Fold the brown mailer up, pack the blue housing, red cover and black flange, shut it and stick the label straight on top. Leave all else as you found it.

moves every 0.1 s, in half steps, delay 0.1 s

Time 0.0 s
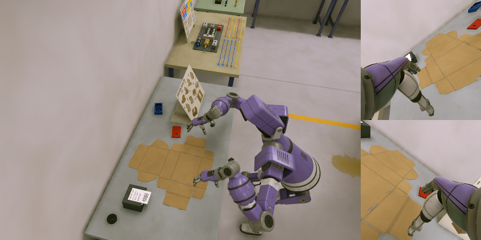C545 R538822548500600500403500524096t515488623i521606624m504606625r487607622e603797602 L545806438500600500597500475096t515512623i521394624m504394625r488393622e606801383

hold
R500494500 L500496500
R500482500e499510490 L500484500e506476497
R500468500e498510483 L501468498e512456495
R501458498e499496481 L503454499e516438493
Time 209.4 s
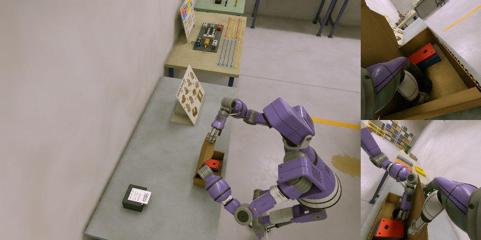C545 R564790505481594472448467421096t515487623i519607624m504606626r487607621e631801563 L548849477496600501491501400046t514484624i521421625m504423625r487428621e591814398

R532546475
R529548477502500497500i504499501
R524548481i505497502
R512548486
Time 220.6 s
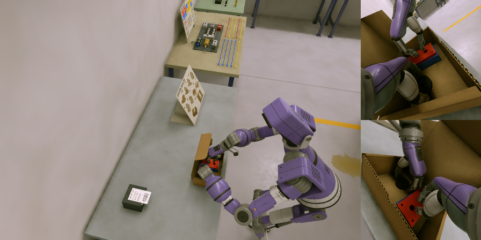C545 R562839500494600506401495484014t515534623i521563626m504563625r487563621e640824545 L548849477496600501492501400053t514487624i521418625m503420625r487426621e591814398

Rt501506499i499493498m500496499 Lt501507500i500489500m501495500
Rt501511496i499492497m500496498 Lt501504500i500491499
Rt501510497i500493498 Lt501499501i500499500
Rt501506499 Lt500499500i500504500
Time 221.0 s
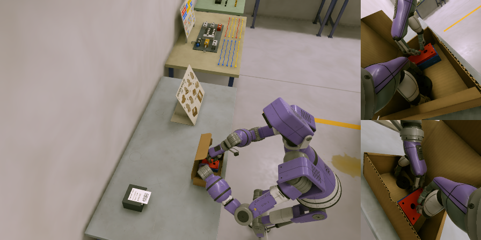C545 R563839500494600506401496484002t515541621i520556623m504559624r487563621e641824545 L548849477496600501492501400067t515494624i521408625m504416626r487415621e591814398

Rt500499501i500501501m500501501 Lt500499500i500505500
Rt500496502i500503502 Li500504500m500498500
R503518502t500494502i500504502m500502501 Li500503500
Rt499493503i500505502 L500490500498500503500m500497499
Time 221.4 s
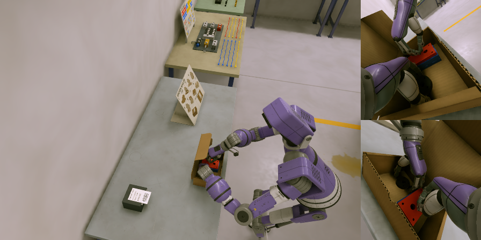C545 R562840500494600506401495484000t516543621i521554622m504559624r487563621e641824545 L548849478496600501492501400063t515492624i521413625m504416625r487414621e591814398

Rt499492503i500506502m500503501 L503474499498500508500
Rt499491503 L506448494499500511500
Ri500506503 L507424488501500507500m500500501
Rt499490503i501506503 L505414482m500501501
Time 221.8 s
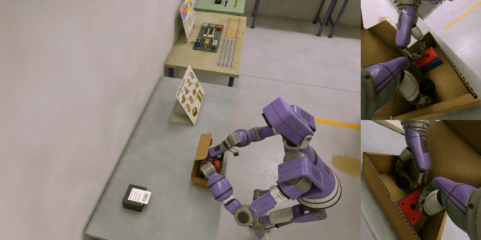C545 R562840500494600506401495484000t516543621i520555623m504560624r487563621e641824545 L549841477490599501492500400064t515492624i521414625m504413625r487414621e590813396

L505414478
L502434464502496497500m500501500
Rt499491503i500507502 L494456444503492495500
L485474423503490495500
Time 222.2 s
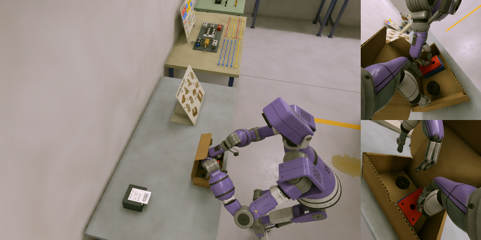C545 R562839500494600506401495484001t516541621i521554623m504561625r487563621e641824545 L549824470490599502494501400063t515492624i521414625m504414625r487414621e587807392

L482480405504488493500
L480484395505488491500
L479484394507486492500
L478486399507486492500
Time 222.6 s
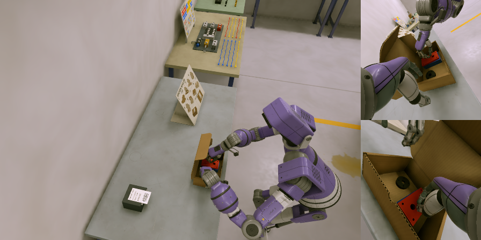C545 R562839500494600506401495484002t516542621i520555623m504561625r487563621e641824545 L546819449494600505503505400063t515492624i521414625m504414625r487414621e592804378

Rt500490503 L476486400507486492500
L472484423507488495500
L467486452506490497500
Ri501507502 L449488481505496496500
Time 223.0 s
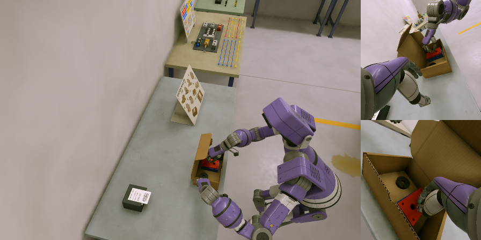C545 R562839500494600506401495484002t516541621i520555623m504561625r487563621e641824545 L541816430498599511513511401063t515492624i521414625m504414625r487414621e599800366

L423492503502502492500
L408496517500506488500
Ri500506502 L406500525498508487500
L429502534500510491500
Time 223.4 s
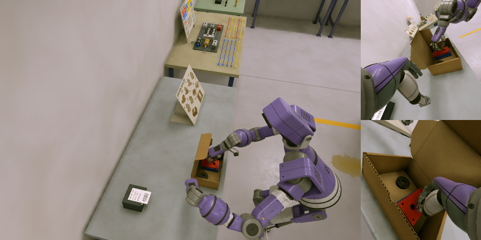C545 R562839500494600506401495484002t516541621i521556623m504561625r487563621e641824545 L525814431505599513512512401063t515492624i521414625m504414625r487414621e588796376

L459502541505510496500
L488504546507510499500
L507506554512510502500
L510504544512508502500
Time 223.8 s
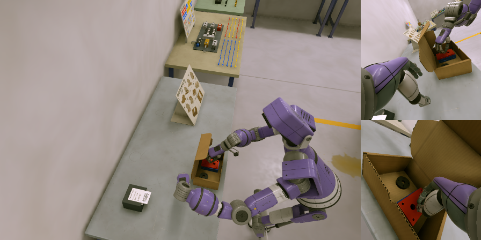C545 R562839500494600506401495484003t515541621i521556623m504561625r487563621e641824545 L518814440510598517504517401063t515492624i521414625m504414625r487414621e578790390

L504502521
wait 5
L497502501
hold
L499502502
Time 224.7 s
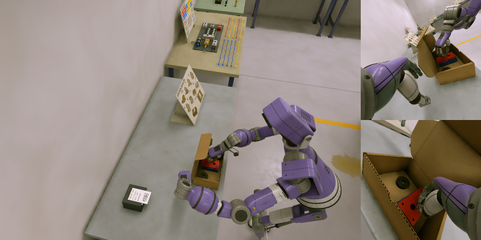C545 R562839500494600506401495484003t515541621i521556623m504561625r487563621e641824545 L519815445510597521502521402063t515492624i521414625m504414625r487414621e578793392

L499502502
hold
L503502499t500503500i500497500m500497500r500496500
L525502491503500502500t500505500i500494500m500495500r500494500
L547506485508502502500
L553508486511502504500
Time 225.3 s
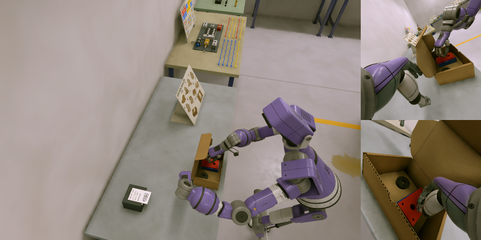C545 R562839500494600506401495484003t516541621i521556623m504561625r487563621e641824545 L521815444509597522502522402068t515495624i521411625m504411625r487411621e580795390

L547510494517504507500
L546512503521508507500
L543512513524510506500
L539508524525510505500
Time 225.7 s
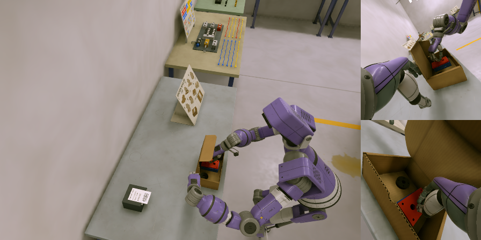C545 R562839500494600506401495484003t515541621i521556623m504561625r487563621e641824545 L532817443505594533497533406072t515497624i520410625m504409625r487409621e590804381

L537506537523508504500i501497500
L535504545517504503500
L536504547512502502500i502495500
L536504545507496504500i502495500
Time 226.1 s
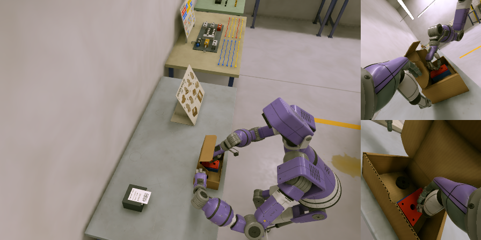C545 R562839500494600506401495484003t515541621i521556623m504561625r487563621e641824545 L541818450503588547491547412072t515497624i520412626m504409625r487409621e597811381

L532504545502492505500i500499500m501496500
L518504546501488507500i499501500m501495500
L502504549501486507500
L484506549501484507500m499500500r500496500
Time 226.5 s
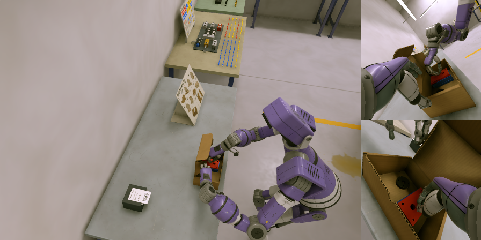C545 R562839500494600506401495484003t515541621i521556623m504561625r487563621e641824545 L547818460497586550495550414074t515497624i521408625m504409625r487411621e602817382

L473506544501484507500m500501500
L466508541501484507500m500501500r500495500
L468508533499486506500
L480504516
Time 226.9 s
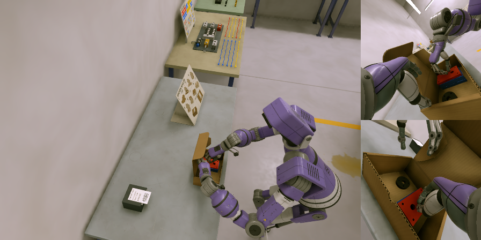C545 R562839500494600506401495484003t515541621i521556623m504561625r487563621e641824545 L542819470486586550502550414074t515497624i521408625m504408625r488409621e601819387

L493502505
Lr499496500
hold
hold
L502500497
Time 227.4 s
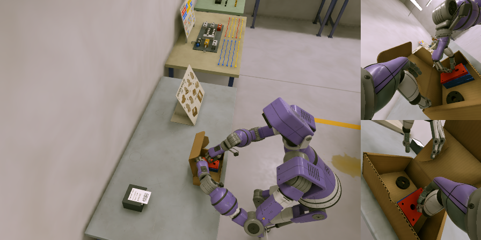C545 R562839500494600506401495484003t515541621i521557623m504561625r487563621e641824545 L540820472483586549504550413074t515497624i521408625m504408625r488408622e600819388

L523496476500510496500r498497500
L545494456500520491500
L559492448499522490500
L565492449499520490500r499501500
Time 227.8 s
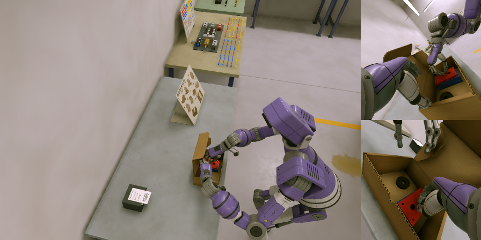C545 R562839500494600506401495484003t515541621i521556623m504561625r487563621e641824545 L547819465491586550498550413074t515497624i521408625m504408625r487406622e602819384

L566494455500516491500
L557496463499512493500r501502500
L534500480498508495500
hold
